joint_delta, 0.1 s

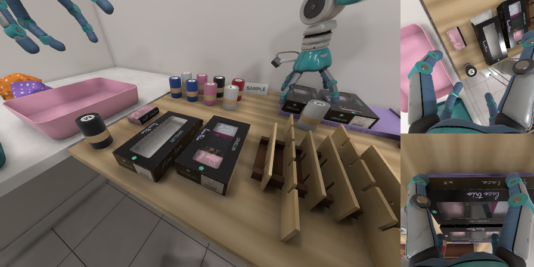R joints 91 39 -107 55 106 -77 100, 582 -310 50, -9 -21 -97, 34 -92 17, 126, tips 0 -83 117, 83 0 116, 0 83 117, -84 0 117. L joints 88 76 -75 111 -70 75 -39, 437 246 201, 2 -26 -97, -3 -97 26, 106, tips 0 98 105, 63 0 123, 0 -22 123, -63 0 123. Torso joints 412. Base. Camera 163 3 216, 78 3 -62, 4 -100 0

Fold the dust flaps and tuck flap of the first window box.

R499511499513497503502500t500500500i500500500m500500500r500500500 L500500500500500500500501t500500500i500500500m500500500r500500500 B500500500
